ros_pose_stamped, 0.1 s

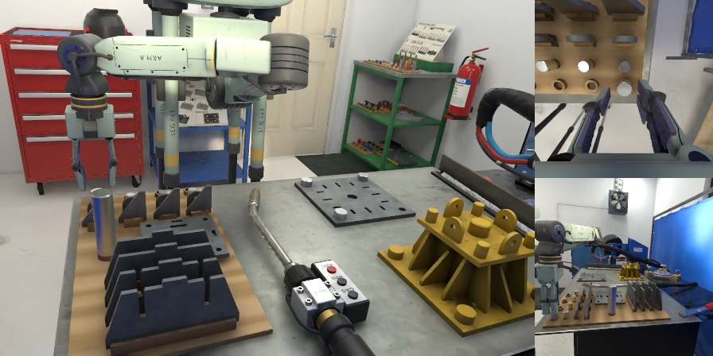R 450 -344 73, 0 0 -100, -1 -100 0, 43. Base. Camera 1265 -314 432, -84 36 -40, 36 93 8
pose: {position: {x: 0.4499, y: -0.3441, z: 0.0735}, orientation: {x: 1.000, y: -0.004, z: 0.000, w: 0.002}}
gripper: {position: 0.0434}
base: {forward: 0.0000, left: 0.0000, turn_left: 0.000}

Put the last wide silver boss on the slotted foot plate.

pose: {position: {x: 0.4499, y: -0.3441, z: 0.0705}, orientation: {x: 1.000, y: -0.004, z: 0.000, w: 0.002}}
base: {forward: 0.0001, left: 0.0000, turn_left: 0.000}
